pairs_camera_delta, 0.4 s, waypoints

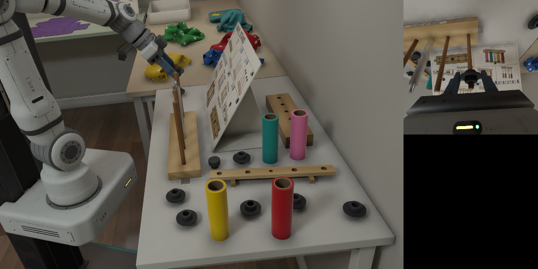R -86 -201 1157, 66 62 42, -5 -52 85, 48. Camera 623, -9 -85 -53

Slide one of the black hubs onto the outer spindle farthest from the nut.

position x=+9 y=+82 z=+52 rotation rx=+0.0 ry=-0.1 rz=+0.0 grip=-5
